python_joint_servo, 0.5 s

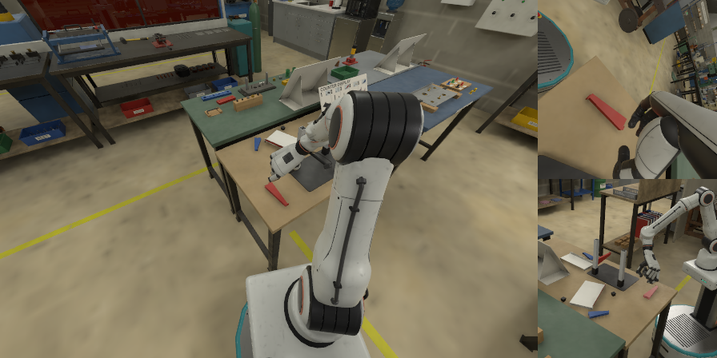R joints 17 21 111 -120 -64 39, 592 -46 87, 43 -7 -90, -25 95 -19, 25, tips 24 34 155, 23 99 157, 9 62 105, -14 57 93, -31 55 84. Torso joints 493. Base. Head -11 49. Camera 18 141 756, 64 -13 -76, -20 -98 0
arm.servo_j([0.304, 0.364, 1.931, -2.099, -1.122, 0.675])
arm.gripper.move(0.025)
arm.move_thumb(0.024, 0.034, 0.155)
arm.move_index(0.023, 0.099, 0.157)
arm.move_middle(0.009, 0.062, 0.105)
arm.move_ring(-0.014, 0.057, 0.093)
arm.move_little(-0.031, 0.055, 0.084)
torso.move(0.493)
base.move(0.000, 0.000, 0.000)
head.move(-0.198, 0.860)

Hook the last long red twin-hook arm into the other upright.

arm.servo_j([0.214, 0.575, 1.663, -2.073, -1.460, 1.010])
arm.move_thumb(0.024, 0.033, 0.155)
arm.move_little(-0.030, 0.055, 0.084)
